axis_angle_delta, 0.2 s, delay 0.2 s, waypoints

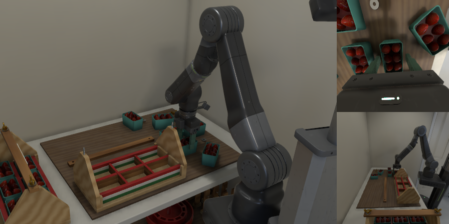R 500 75 63, 0 0 -100, -95 -30 0, 72. Base. Camera -676 552 834, 85 -29 -45, -29 -95 5

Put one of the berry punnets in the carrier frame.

position: 0.1 0.0 0.0; rotation: -0.61 0.79 0.01 0.3; gripper: 5.1
